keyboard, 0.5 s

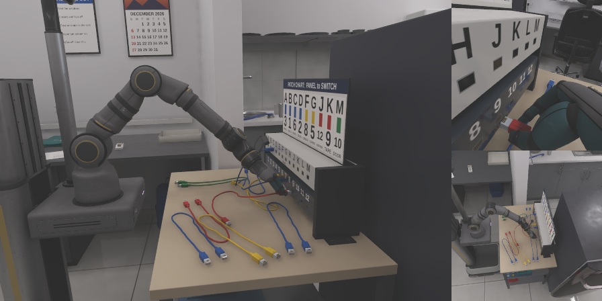R 159 328 838, 60 80 9, 15 0 -99, 4, tips 14 27 104, 13 49 106, 6 38 53. Base. Camera 394, -1 23 97, 100 3 0

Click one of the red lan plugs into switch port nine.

> d7 f1 w2 i1 e1 x4
